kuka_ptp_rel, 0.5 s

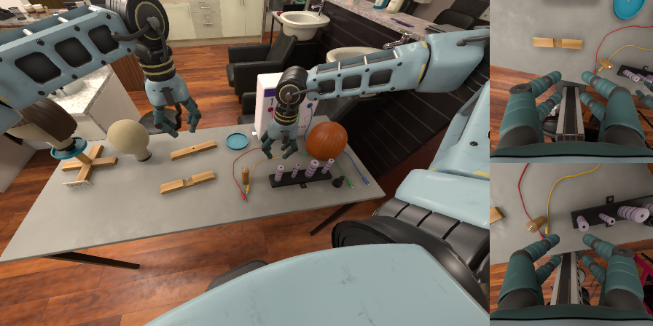R joints -39 123 34 120 -72 69 -19, 410 -265 209, 0 0 -100, -39 -92 0, 32, tips 19 -24 131, 19 24 131, -19 24 131, -19 -24 131. L joints 109 9 -93 70 -72 97 -28, 500 -4 331, 0 0 -100, 0 -100 0, 28, tips 19 22 131, 19 -22 131, -19 -22 131, -19 22 131. Torso joints 730. Base. Camera 122 -30 622, 55 -23 -80, -38 -92 0

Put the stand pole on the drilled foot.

R: PTP_REL {A1 -8.48, A2 5.31, A3 5.57, A4 -3.07, A5 -1.17, A6 -2.81, A7 -34.98}
R: GRIP(32.3)
L: PTP_REL {A1 -0.07, A2 0.03, A3 -0.05, A4 0.14, A5 -0.05, A6 -0.11, A7 0.08}
L: GRIP(28.4)
SET_torso({t1 1.0})
